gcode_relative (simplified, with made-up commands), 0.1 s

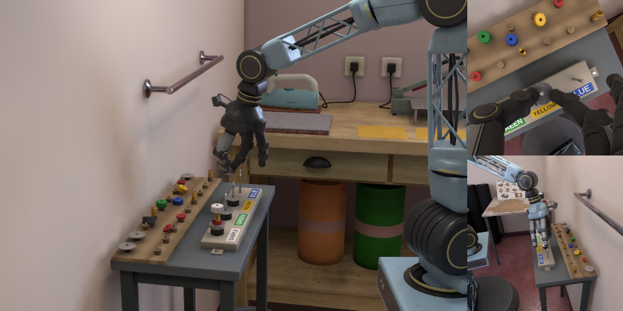R 528 -290 116, 24 -19 -95, -63 -77 0, 13, tips 0 -21 176, 30 96 176, 0 16 179, -30 96 176. Camera 495 1294 607, 2 -96 -28, -100 -2 0

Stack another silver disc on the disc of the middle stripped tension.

G91 G1 X-2.7 Y4.6 Z-1.7 A0.0 B0.0 C0.0 S0.0
